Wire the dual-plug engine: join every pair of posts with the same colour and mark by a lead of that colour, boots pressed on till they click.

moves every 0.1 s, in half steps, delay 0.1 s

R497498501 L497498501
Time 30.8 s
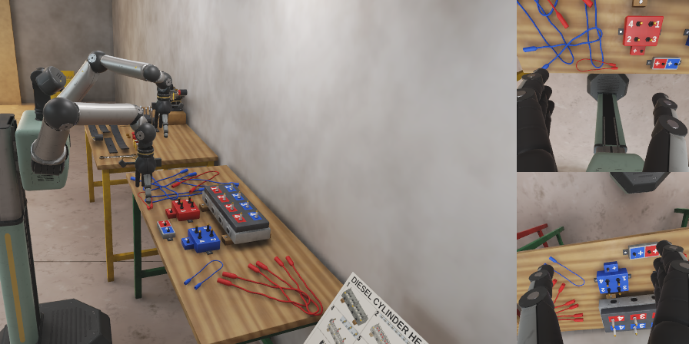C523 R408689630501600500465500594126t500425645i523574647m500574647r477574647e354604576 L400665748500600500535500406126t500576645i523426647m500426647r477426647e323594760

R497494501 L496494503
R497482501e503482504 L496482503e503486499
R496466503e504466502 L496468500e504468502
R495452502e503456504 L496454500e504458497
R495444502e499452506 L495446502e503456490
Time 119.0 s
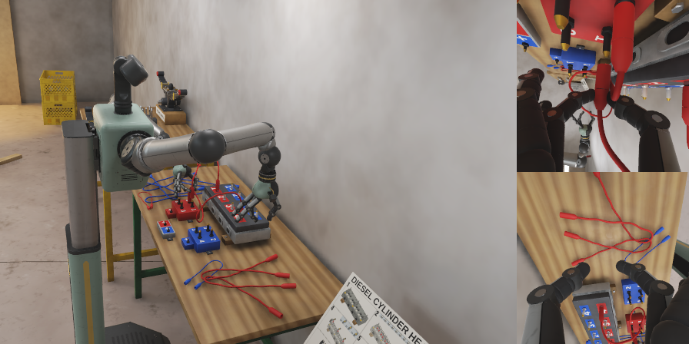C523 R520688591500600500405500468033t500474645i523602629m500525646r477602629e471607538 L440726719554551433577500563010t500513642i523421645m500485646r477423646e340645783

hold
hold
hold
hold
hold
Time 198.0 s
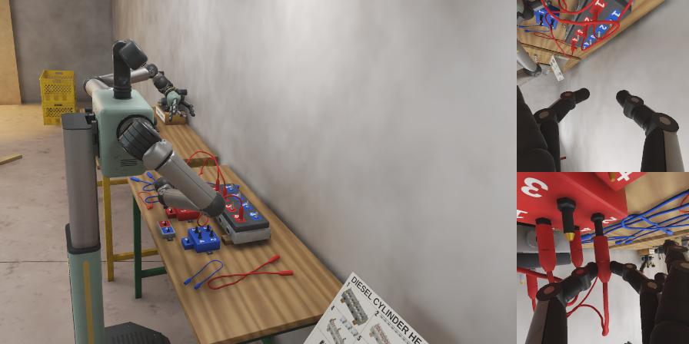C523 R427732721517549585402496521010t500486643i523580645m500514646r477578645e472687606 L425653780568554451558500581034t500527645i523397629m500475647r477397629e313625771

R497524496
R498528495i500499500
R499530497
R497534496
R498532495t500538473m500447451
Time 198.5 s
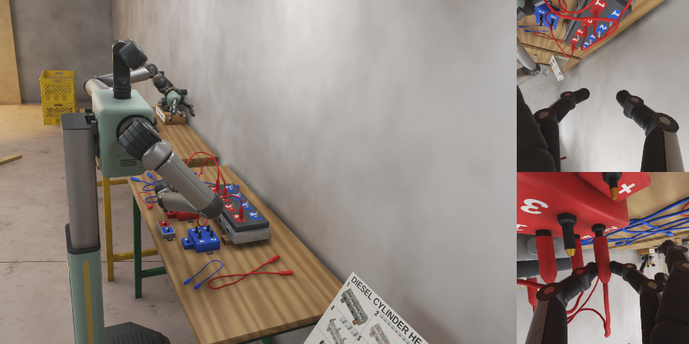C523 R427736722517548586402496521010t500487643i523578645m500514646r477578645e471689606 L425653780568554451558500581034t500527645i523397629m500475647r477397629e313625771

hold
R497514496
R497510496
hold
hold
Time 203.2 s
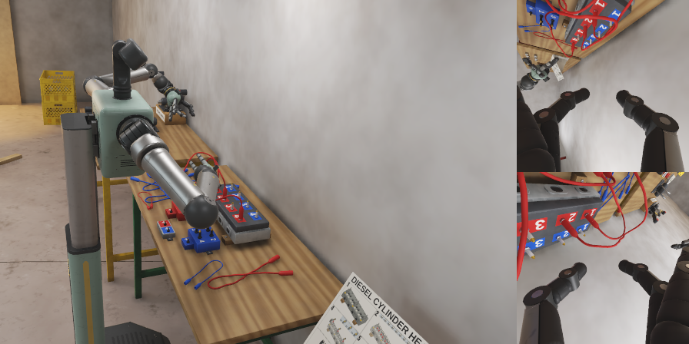C523 R469689676506540591429437532041t500470645i523598633m500528646r477600632e469658535 L425653780568554451558500581034t500527645i523397629m500475647r477397629e313625771

R606478434496536532500
R599480433492540532500
R598482432488544532500
R593484432487544534500
R588488433487544536500
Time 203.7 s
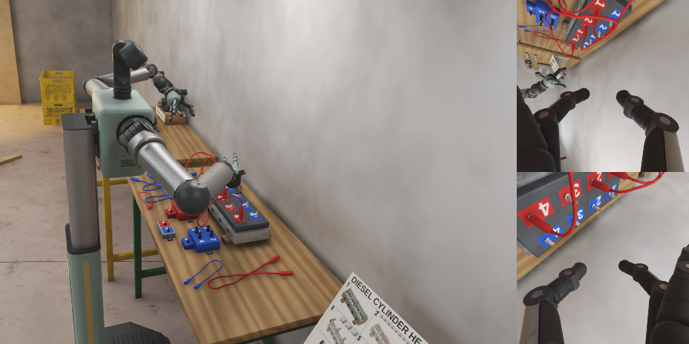C523 R498684658525550583468424556041t500470645i523598633m500528646r477600632e464642524 L425653780568554451558500581034t500527645i523397629m500475647r477397629e313625771

R583494438486546538500
R578500444486546538500
R567508452486546538500
R558516459488544539500
R553520465490544540500
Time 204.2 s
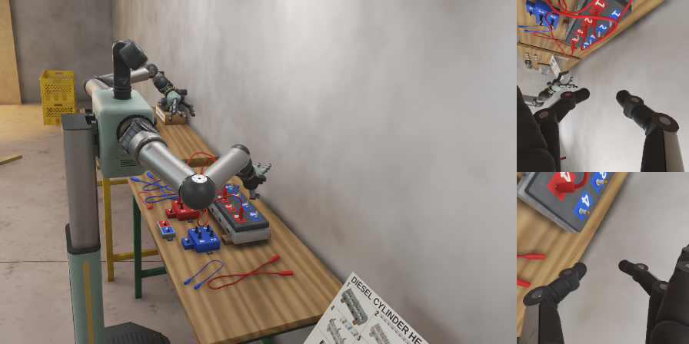C523 R519684642535569563522429566041t500470645i523598633m500528646r477600632e467638526 L425653780568554451558500581034t500527645i523397629m500475647r477397629e313625771

R546526470492542541500e541510542
R538530475494542542500e539506541
R535534478498542542500e532512538
R532540478502542542500
R526546480506542540500
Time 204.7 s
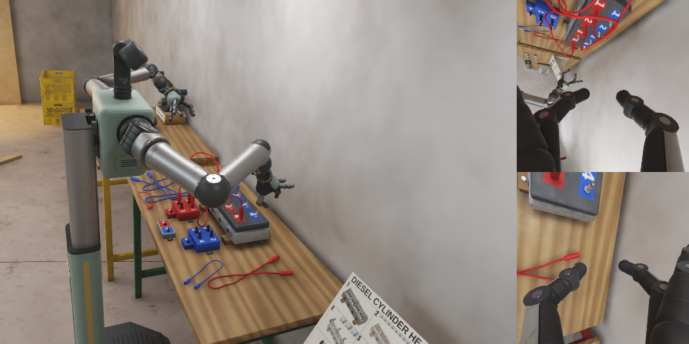C523 R531693634525584548571450550041t500470645i523598633m500528646r477600632e477641536 L425653780568554451558500581034t500527645i523397629m500475647r477397629e313626771

R524554481509544539500
R522562484510544537500
R518578487512546536500
R513594489512546536500
R509610491510544532500
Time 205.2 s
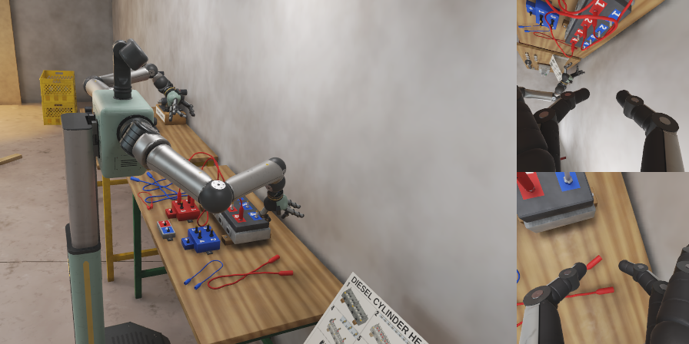C523 R537711630514587548597480509041t500470645i523598633m500528646r477600632e479647541 L425653780568554451558500581034t500527645i523397629m500475647r477397629e313626771

R505618496510540528500
R502624496509536521500
R500620496508530515500e490548519
R499590497505520507500e493534517
R498560499503512504500
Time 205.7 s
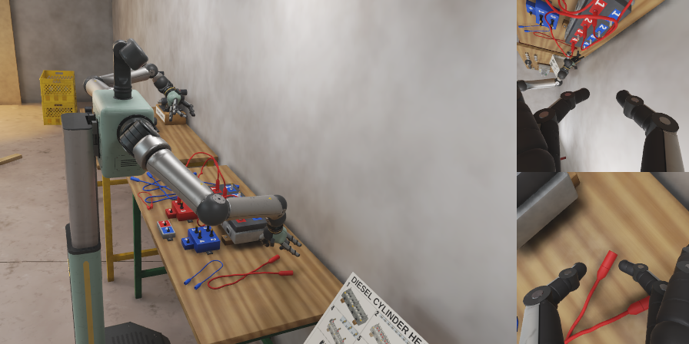C523 R538744629510585551597503476041t500470645i523598633m500528646r477600632e477661546 L425653780568554451558500581034t500527645i523397629m500475647r477397629e313625771

R498528499
hold
R499498497
hold
R499498497498502499500
R498500495493502501500
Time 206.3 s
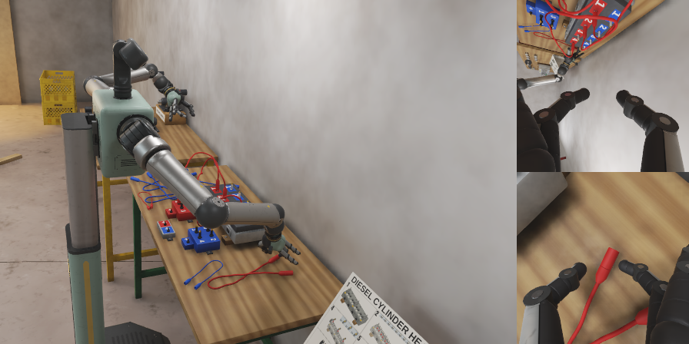C523 R538749629512585551596504473041t500470645i523598633m500528646r477600632e476664547 L425653780568554451558500581034t500527645i523397629m500475647r477397629e313625771

R498502492486502504500
R496504491484504505500
R496506491484504505500
R497512494489502503500
R497520496
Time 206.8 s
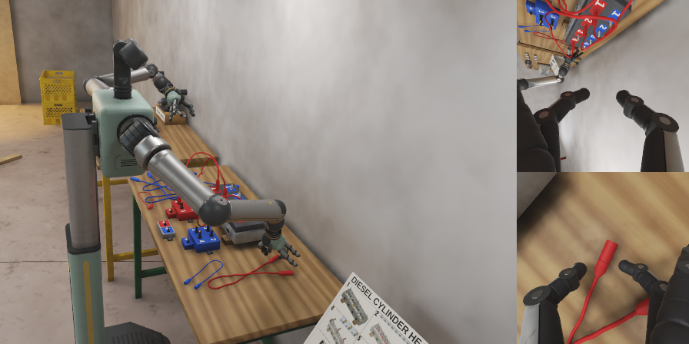C523 R538751628510591541595503469041t500470645i523598633m500528646r477600632e478664550 L425653780568554451558500581034t500527645i523397629m500475647r477397629e313625771

R497524496
R499522497
R498518499
R498512499
R496508498
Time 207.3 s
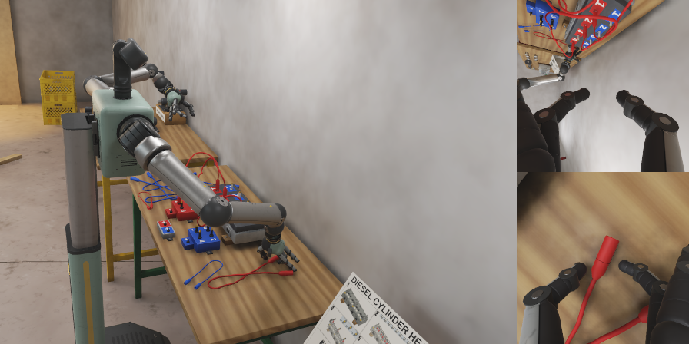C523 R538756627510591539595503469041t500470645i523598633m500528646r477600632e478666553 L425653780568554451558500581034t500527645i523397629m500475647r477397629e313625771

R496508498
Rm500502501
Rt500503500m500499501r500503497
Rt500504500m500497501
hold
Rt500504500
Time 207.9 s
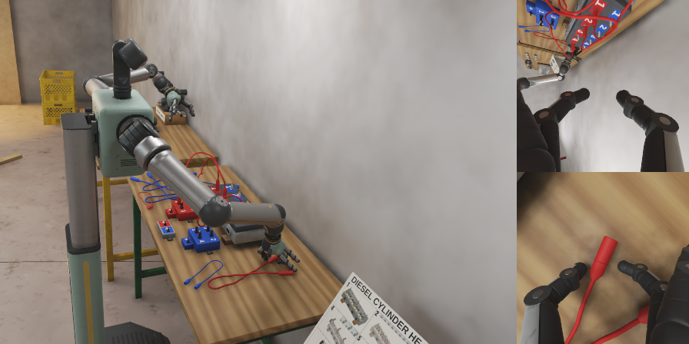C523 R538757627511591539595502469038t500471645i523598633m500527645r477599632e478666553 L425653780568554451558500581034t500527645i523397629m500475647r477397629e313625771

Rt500504500m500497501
Rt500504500
Rt500504500
Rt500504500m500497501
Rt500504500
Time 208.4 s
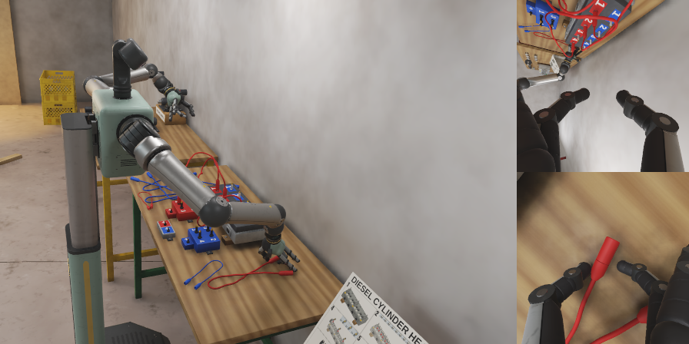C523 R538756627511591539595502468032t500476645i523598633m500526646r477599632e478666553 L425653780568554451558500581034t500527645i523397629m500475647r477397629e313625771

Rt500504500
Rt500504501m500496501
Rt500504501
Rt500504500
Rt500506500m500496501
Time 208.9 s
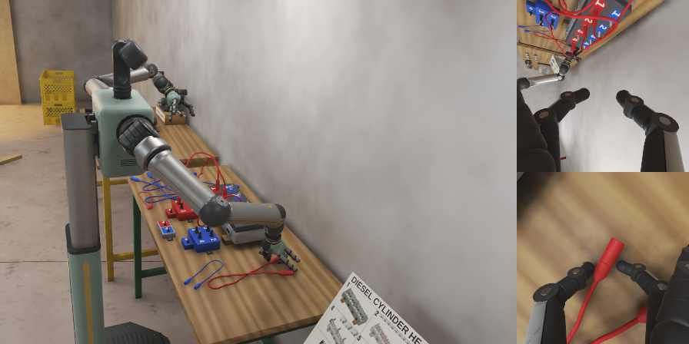C523 R538756627511591539595502468027t500481645i523598633m500525646r477599632e478666553 L425653780568554451558500581034t500527645i523397629m500475647r477397629e313625771

Rt500506499m500495500
Rt500506500
Rt500503500m500495500
Rt500501500m500498500
Rt500516492i500502498m500473490r500502498
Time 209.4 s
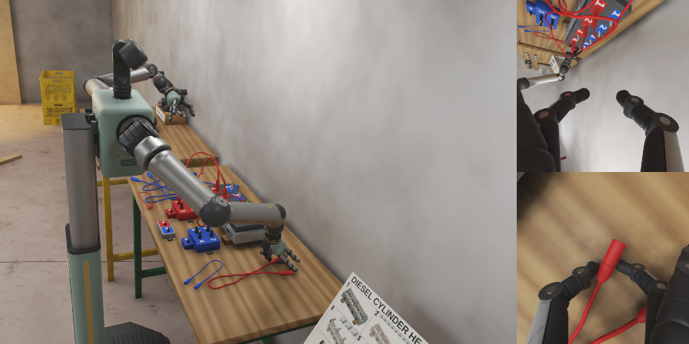C523 R538756627511591539595502468021t500486645i523598633m500525647r477599632e478666553 L425653780568554451558500581034t500527645i523397629m500475647r477397629e313625771

Rt500531481i500499500m500453472r500499501
Rt500539470i500497503m500445456r500496503
Rt500537472i500496503m500448459r500494504
Rt500537472i500496503m500448458r500494505
Rt500536473i500496503m500448459r500493505
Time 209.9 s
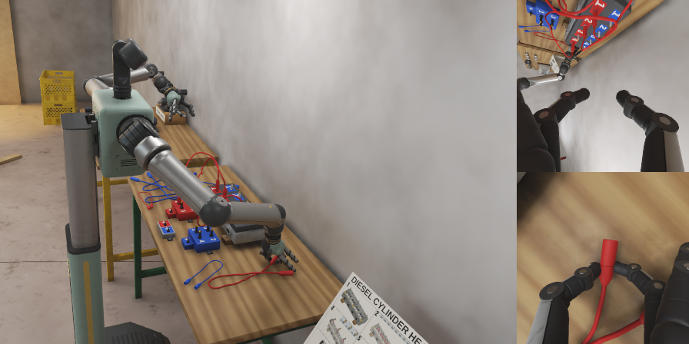C523 R538757628510591539595503469011t500490643i523594636m500519644r477596635e478666553 L425653780568554451558500581034t500527645i523397629m500475647r477397629e313625771

Ri500495503
hold
hold
R489482492499498502500i500496502r500493505
R478454486496492503500i500495503
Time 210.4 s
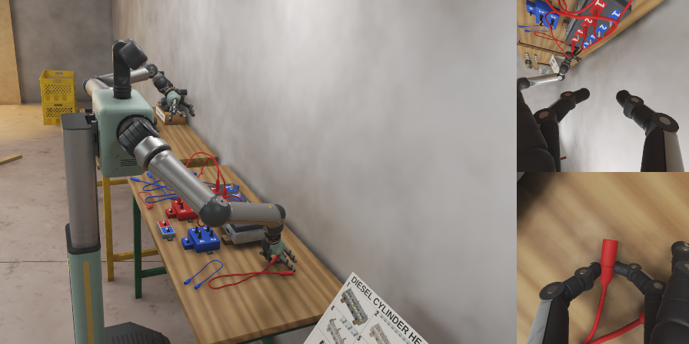C523 R538757627510592539595502469011t500491642i523588640m500519645r477594636e478666553 L425653780568554451558500581034t500527645i523397629m500475647r477397629e313625771

R468418483490478502500t500534476i500494503m500449462r500494504
R458396480484462500500t500530481i500494503m500454470
R457394479489452492500t500531479i500496502m500452467
R459404478497448485500t500534476i500496501m500449461
R464416478502446479500t500536474i500497501m500447458e486452454
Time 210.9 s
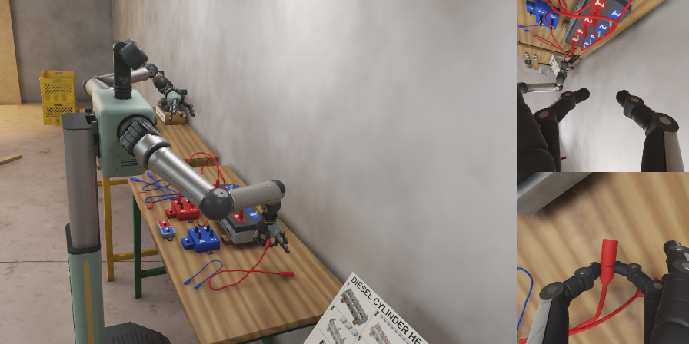C523 R528734623504594533600497498011t500490643i523580644m500519645r477586642e479656546 L425653780568554451558500581034t500527645i523397629m500475647r477397629e313625771

R468426483504448475500e480454453
R470434484504450471500
R472438485505452469500m500447457
R474442489506454467500
R474446493508456464500
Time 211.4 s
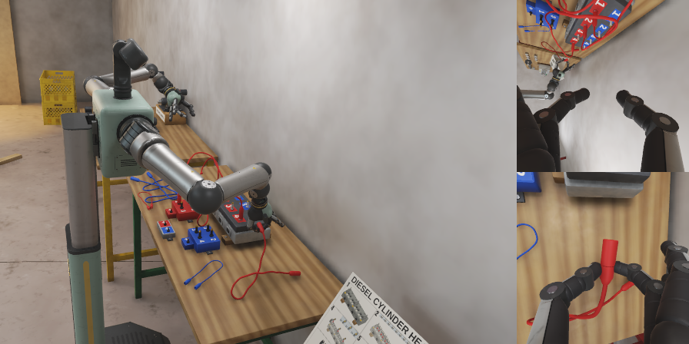C523 R520714619513591539585470543011t500491642i523578645m500519645r477586642e472644532 L425653780568554451558500581034t500527645i523397629m500475647r477397629e313625771

R473452495508458464500
R476452498509458462500
R476456503509458462500
R476458507507460461500
R476460510508460459500
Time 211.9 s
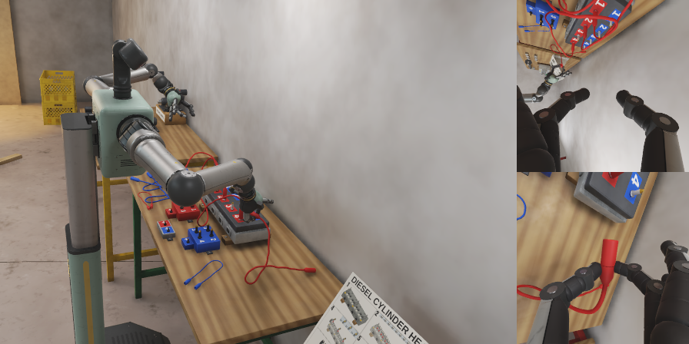C523 R514702619526581552546442567011t500491642i523578645m500519645r477586642e459632520 L425653780568554451558500581034t500527645i523397629m500475647r477397629e313625771

R476462515511462458500
R476464519512462456500
R477466522512464456500
R479468527515464456500
R478472533516466457500
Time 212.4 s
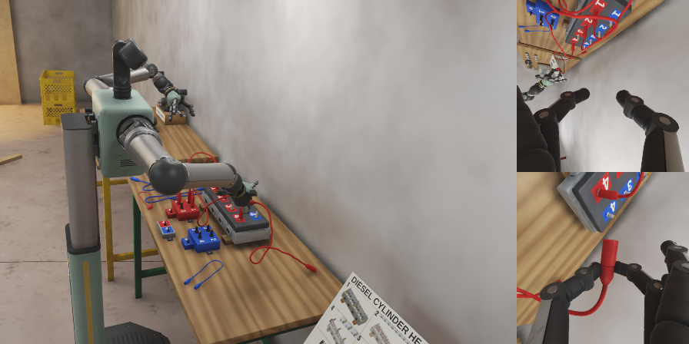C523 R508691625533564570494428569011t500491642i523578645m500519645r477586642e449622514 L425653780568554451558500581034t500527645i523397629m500475647r477397629e313625771

R477472540517468455500
R476474544516470454500
R475478550516472452500
R473478558517474450500
R470480568517478448500
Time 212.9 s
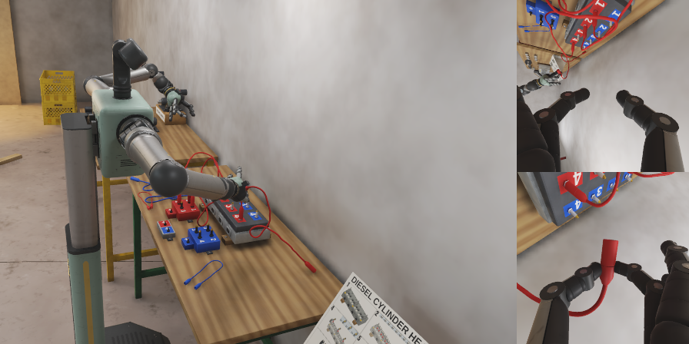C523 R502685639532538587444433550011t500491642i523578645m500519645r477586642e449623514 L425653780568554451558500581034t500527645i523397629m500475647r477397629e313625771

R465482579515482447500
R460488592510488444500
R459494598502494442500e552600551
R454508598488500446500
R456528590475506453500
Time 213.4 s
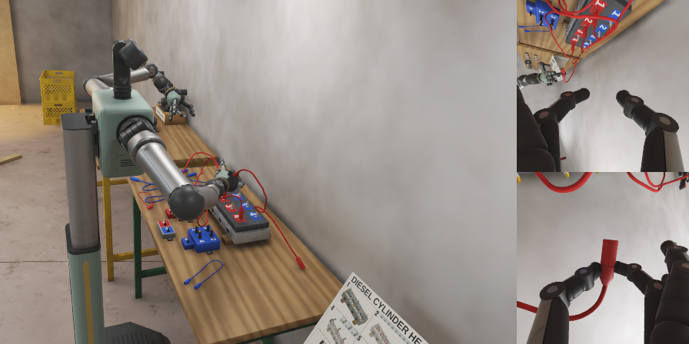C523 R493682663534515593413468537011t500491642i523578645m500519645r477586642e460645522 L425653780568554451558500581034t500527645i523397629m500475647r477397629e313625771

R465556579470508463500
R479580566470510475500
R492598545480508487500
R501602528489506494500e493562551
R502584513e493538530
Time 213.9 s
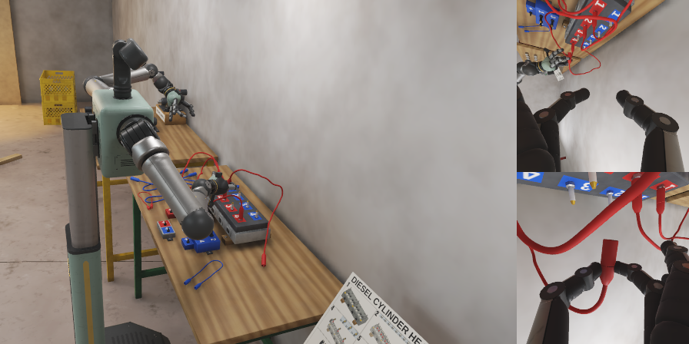C523 R487702682545526585412499547010t500491642i523578645m500519645r477586642e466673543 L425653780568554451558500581034t500527645i523397629m500475647r477397629e313625771

R503554504e493524517
R508526511t500534476i500499500m500449461r500499500
R513508523t500530481i500498501m500453469r500498501
R518500526t500531479m500452466
R516498520t500534475i500500501m500448460r500497501
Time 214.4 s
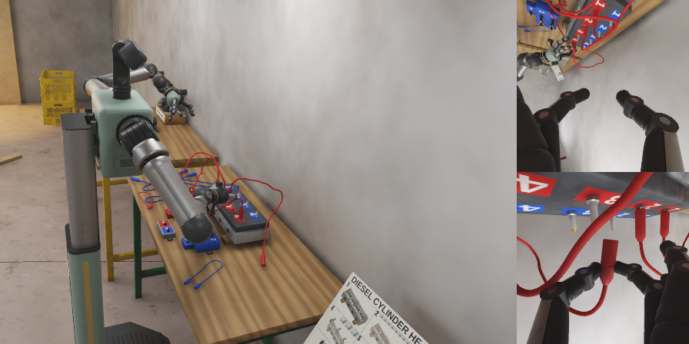C523 R489713687546527585412500548011t500491642i523577645m500519645r477585642e466680550 L425653780568554451558500581034t500527645i523397629m500475647r477397629e313625771

R509498509t500536473i500501500m500447457
R502498501r500498501
Rt500532478i500499500m500451465r500496502
Rt500528483i500496501m500456473r500493503
Rt500523487i500495502m500462479r500493503
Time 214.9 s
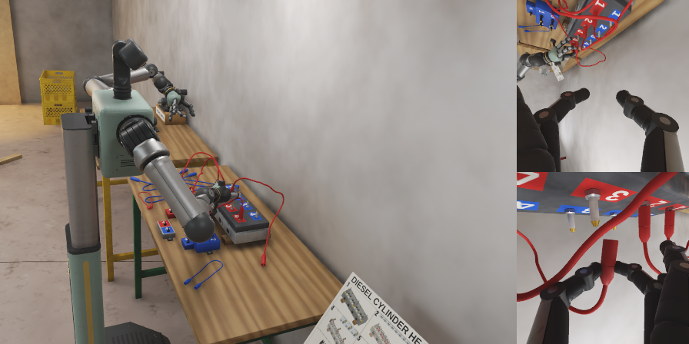C523 R491713689546527584412500548011t500491642i523577646m500519645r477581644e467681553 L425653780568554451558500581034t500527645i523397629m500475647r477397629e313625771

Rt500518491i500495502m500470486r500495502
Rt500517492i500499500m500471487r500497501
Ri500502499r500499500
Ri500504498r500501499
hold
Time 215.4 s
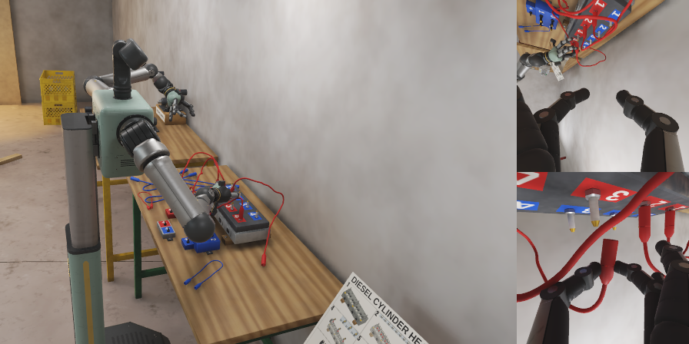C523 R491713689546527584412500548012t500490643i523573647m500520646r477574647e467681553 L425653780568554451558500581034t500527645i523397629m500475647r477397629e313625771

hold
Rt500518491i500502499r500502499
hold
R500502496498498495500
R505506491495500484500
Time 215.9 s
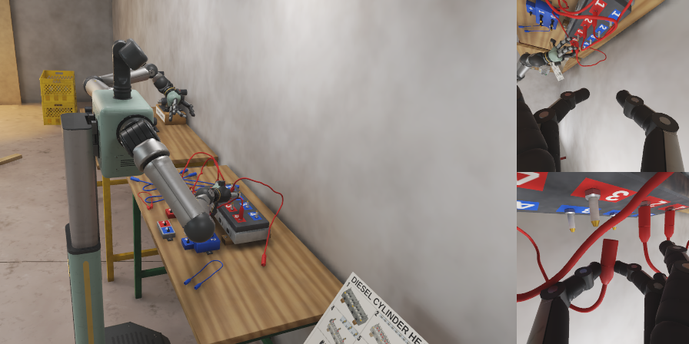C523 R491713689546527584412500548012t500490643i523577645m500520646r477576645e467681553 L425653780568554451558500581034t500527645i523397629m500475647r477397629e313625771

R506508489493500476500
R506508489491500475500
R505510491494500481500t500522488i500501500m500465481r500501500
R503514495t500526485m500459476
R502516496t500529481m500455470
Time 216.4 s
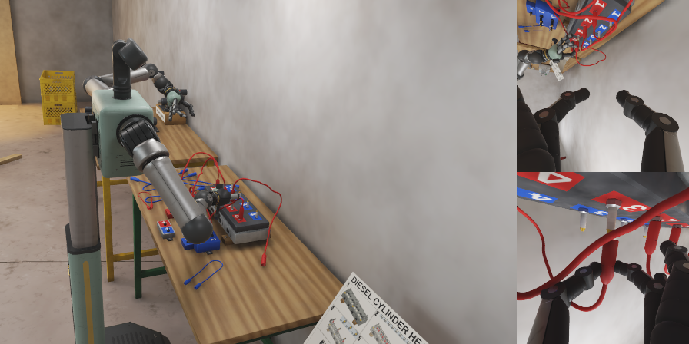C523 R492715687551524583414520547012t500491643i523578645m500520646r477577645e465683553 L425653780568554451558500581034t500527645i523397629m500475647r477397629e313625771

R502516496t500532478m500450465
R500512496t500535474m500447458
Rt500536472m500445455
hold
hold
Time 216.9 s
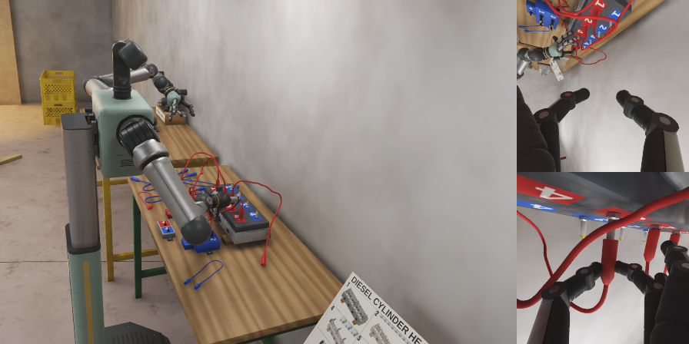C523 R492718687551524583414520547010t500492643i523578645m500520645r477578645e464684554 L425653780568554451558500581034t500527645i523397629m500475647r477397629e313625771

R500512496
R499522497
R499526497
R500530496
R499532497
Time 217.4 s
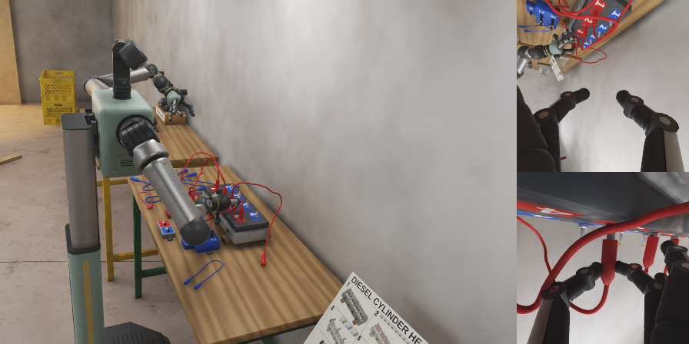C523 R492721687551523583414520547010t500492643i523578645m500520645r477578645e463685554 L425653780568554451558500581034t500527645i523397629m500475647r477397629e313625771

R497534496
R498528495
hold
R497516494
R497514494
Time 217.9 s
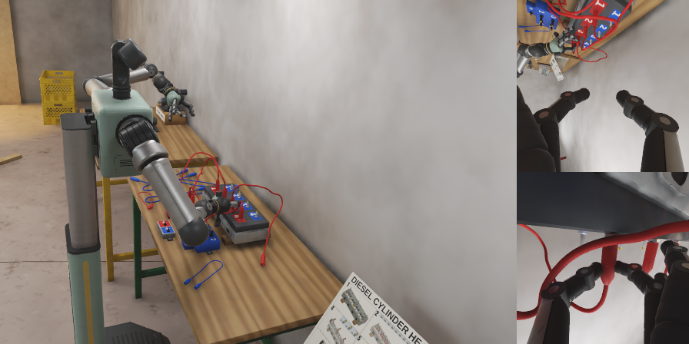C523 R493724687551523583414520547010t500492643i523578645m500520645r477578645e463687555 L425653780568554451558500581034t500527645i523397629m500475647r477397629e313625771

hold
hold
hold
R497508496
R497506496t500535473m500446456
Rt500525484i500506497m500455471r500506497
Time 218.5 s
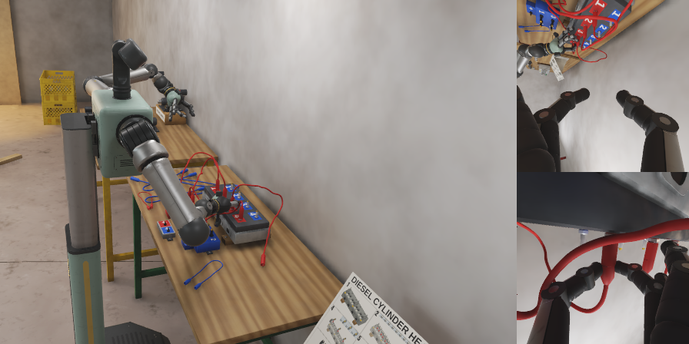C523 R493724687551524583414520547010t500492643i523578645m500520645r477578645e463686555 L425653780568554451558500581034t500527645i523397629m500475647r477397629e313625771

Rt500502497i500514492m500480492r500516491
Rt500484502i500518489m500502501r500517490
R498504495t500481502i500517489m500506501r500513491
Rt500481502i500514490m500508501r500512491
Rt500484501
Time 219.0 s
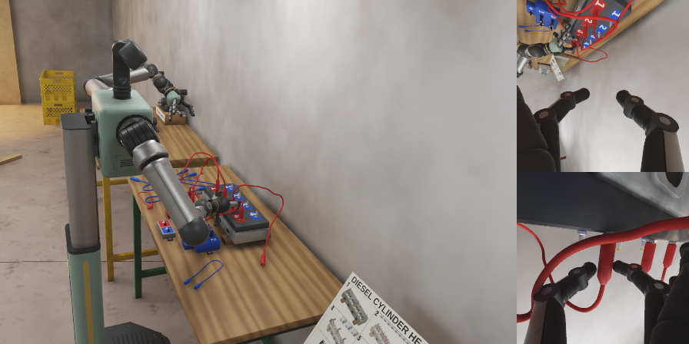C523 R492724687551524583414520547024t500480644i523597634m500522646r477594635e463687555 L425653780568554451558500581034t500527645i523397629m500475647r477397629e313625771

Rt500488500m500502500r500507495
R502498492t500491500
R499478486t500494500
R493450478t500497500e510474476
R489416469t500499500e515460463
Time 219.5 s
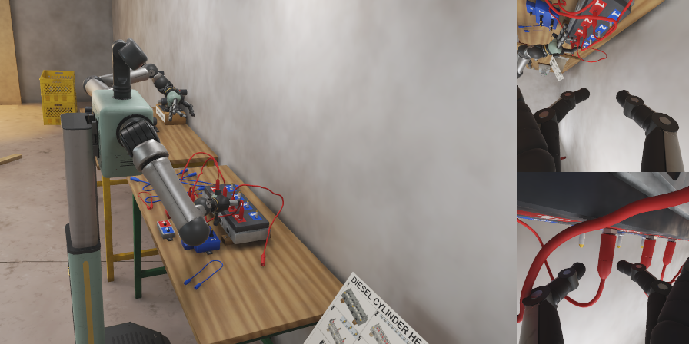C523 R491721686551525583414520547040t500468645i523603629m500526646r477603629e463686554 L425653780568554451558500581034t500527645i523397629m500475647r477397629e313625771

R488390459504496500500t500500501e515446451
R489382453510490498500t500502500e514428435
R496386448514484496500t500505500e511410429
R514394440511476492500
R534406432504470488500t500505500
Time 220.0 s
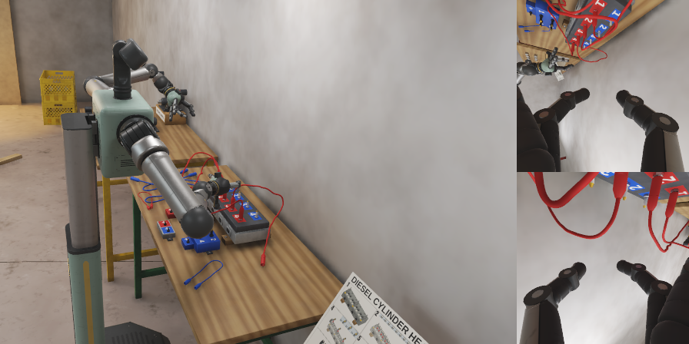C523 R489692675544518588411519541039t500470645i523603629m500526646r477603629e466669539 L425653780568554451558500581034t500527645i523397629m500475647r477397629e313625771

R552426424490470490500t500503500
R568444416474474493500
R580466414462480500500
R586486415453486507500
R580506427449492516500
